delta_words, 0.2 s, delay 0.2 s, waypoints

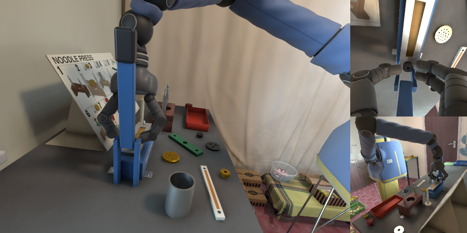R -79 222 386, 5 97 -24, 100 -4 7, 27, tips 0 -26 159, 15 24 160, -15 24 161. Base. Camera 316, 4 36 93, 99 -12 0

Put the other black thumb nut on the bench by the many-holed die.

R left 1 down 2 away 1 cw 13 open 1t500500500i500500500m500500500 B500500500
